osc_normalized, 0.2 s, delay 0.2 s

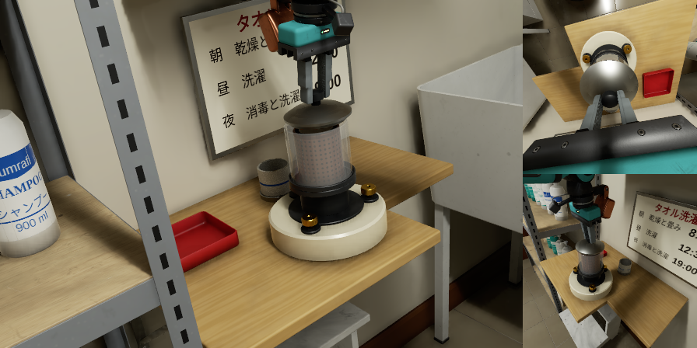R 701 61 264, 16 -1 -99, 7 100 0, 27. Camera 59 667 518, 74 -54 -40, -64 -75 -16

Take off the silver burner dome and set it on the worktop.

[-0.103, -0.258, -0.003, 0.000, 0.000, 0.000, 0.72]
